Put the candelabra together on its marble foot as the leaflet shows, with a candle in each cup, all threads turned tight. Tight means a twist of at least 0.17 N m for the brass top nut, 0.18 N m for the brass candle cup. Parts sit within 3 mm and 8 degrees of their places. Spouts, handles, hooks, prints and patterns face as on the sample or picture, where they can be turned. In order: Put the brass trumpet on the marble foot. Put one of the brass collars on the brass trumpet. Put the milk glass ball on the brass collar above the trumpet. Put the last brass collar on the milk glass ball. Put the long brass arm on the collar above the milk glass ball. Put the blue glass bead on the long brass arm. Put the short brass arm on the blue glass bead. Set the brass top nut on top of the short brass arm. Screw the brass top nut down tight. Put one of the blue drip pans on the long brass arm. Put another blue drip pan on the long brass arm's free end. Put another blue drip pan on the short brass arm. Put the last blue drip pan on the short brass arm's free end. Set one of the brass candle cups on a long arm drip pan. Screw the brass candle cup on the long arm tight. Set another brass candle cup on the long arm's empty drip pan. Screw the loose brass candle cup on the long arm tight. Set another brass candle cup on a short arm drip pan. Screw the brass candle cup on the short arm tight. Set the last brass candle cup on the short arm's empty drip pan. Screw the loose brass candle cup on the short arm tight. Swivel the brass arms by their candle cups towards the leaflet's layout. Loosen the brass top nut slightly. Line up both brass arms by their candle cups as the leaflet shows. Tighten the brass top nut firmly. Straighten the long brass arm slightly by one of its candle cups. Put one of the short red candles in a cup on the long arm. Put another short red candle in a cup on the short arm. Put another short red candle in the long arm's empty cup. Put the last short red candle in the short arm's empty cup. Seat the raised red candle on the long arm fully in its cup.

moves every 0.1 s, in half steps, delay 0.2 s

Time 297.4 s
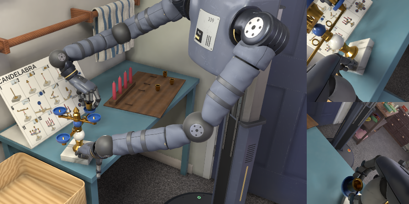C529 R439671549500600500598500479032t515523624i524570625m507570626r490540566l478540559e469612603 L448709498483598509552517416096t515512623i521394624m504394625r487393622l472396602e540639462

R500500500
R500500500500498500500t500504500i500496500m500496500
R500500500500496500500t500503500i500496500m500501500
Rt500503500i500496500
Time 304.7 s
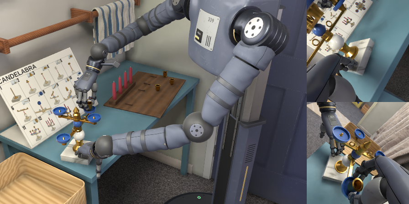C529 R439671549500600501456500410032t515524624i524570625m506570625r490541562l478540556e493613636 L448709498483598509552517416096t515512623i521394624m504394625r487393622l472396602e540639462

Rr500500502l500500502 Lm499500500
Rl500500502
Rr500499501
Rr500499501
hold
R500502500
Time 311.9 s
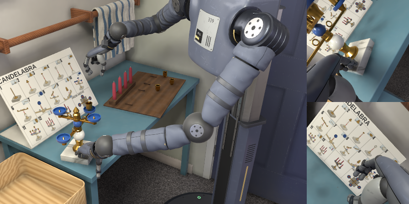C529 R442652589500600499405500532039t515520625i524574625m506574626r490541566l479539559e510613647 L448709498483598509552517416096t515512623i521394624m504394625r487393622l472396602e540639462

R532544627502560498500
R547546622500560500500
R559546617502562500500e585518493
R572546610502562500500e581516486 Lm499500501
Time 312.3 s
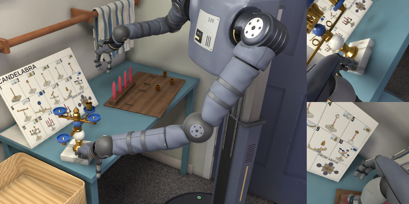C529 R448661616500600499428501569039t515520625i524574625m506574626r490541566l479539559e527613651 L448709498483598509552517416096t515512623i521394624m504394625r487393622l472396602e540639462

R582546601502562498500e582520480
R593546590502562498500e582520474
R600544580502560500500e583516470
R609544573502558498500e585512467
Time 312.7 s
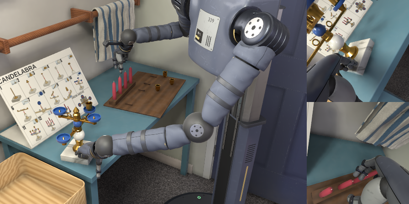C529 R464670639499600499466501594039t515520625i524574625m506574626r490541566l479539559e546617648 L448709498483598509552517416096t515512623i521394624m504394626r487393622l472396602e540639462

R613542565500556498500e581508462
R614540561500552500500e577504460 Lm499500500
R614542561500550498500e571500459
R611542563502548498500e561498461 Lm500500499
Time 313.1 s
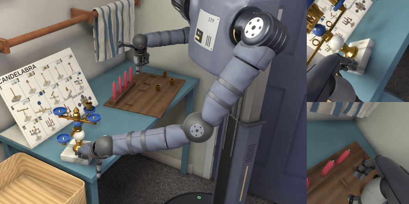C529 R485678653499600499505501600039t515520625i524574625m506574626r490541566l479539559e564620641 L448709498483598509552517416096t515512623i521394624m504394626r487393622l472396602e540639462

R607544565502544500500e551496466
R603546570500538500500e542512455
R597546574500532498500e530520454
R585544569500524498500e516510475
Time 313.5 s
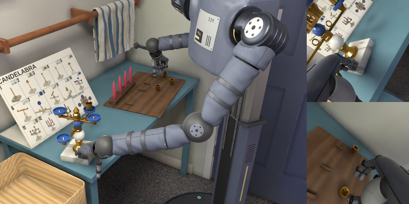C529 R513689669499600500543500590039t515520625i524574625m506574626r490541566l479539559e578619632 L448709498483598509552517416096t515512623i521394624m504393625r487393622l472396602e540639462

R567540563502516500500e506498494 Lm500501501
R542530549502508500500
R524518532
R509508517
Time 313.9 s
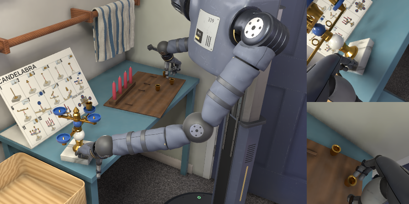C529 R531698684499600500558500582039t515520625i524574625m506574626r490541566l479539559e583621626 L448709498483598509552517416096t515512623i521394624m504393625r487393622l472396602e540639462

hold
hold
Lm500501501
hold
